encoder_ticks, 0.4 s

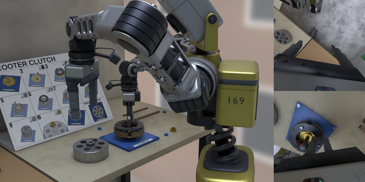R joints 93 69 -107 123 -97 77 41, 354 -275 74, 0 0 -100, 24 -97 0, 23. L joints -13 129 34 123 -50 82 -133, 319 248 297, 0 0 -100, 0 100 0, 110. Torso joints 433. Base. Camera -76 1138 618, 26 -92 -28, -96 -27 -1
3109,2829,827,3446,948,2929,2513,23,1896,3515,2436,3452,1482,2979,533,110,433,0,0,2048

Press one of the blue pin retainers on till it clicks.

3109,2829,827,3446,948,2929,2513,38,1896,3515,2436,3452,1482,2979,533,110,433,0,0,2048
